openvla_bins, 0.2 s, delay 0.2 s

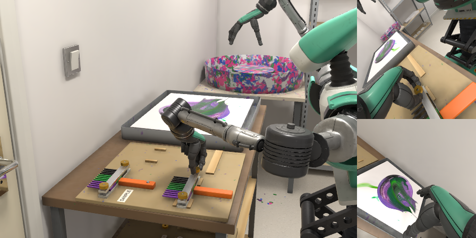R 272 -310 1670, 0 95 32, -96 -8 25, 96, tips 15 -12 123, 21 106 124, 4 106 125, -13 107 122, -28 104 102. L 51 142 1211, 0 95 31, -41 28 -87, 17, tips 14 -31 124, 24 -62 125, 7 -64 125, -10 -43 56, -22 -42 51. Base. Camera 577, 0 -95 -32

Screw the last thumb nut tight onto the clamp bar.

128 128 128 128 128 128 255 128 128 128 128 128 128 128 128 128 128 128 128 128 128 128 128 128 128 128 211 156 7 128 128 128 128 128 128 128 128 128 128 128 128 128 128 128 128 128 128
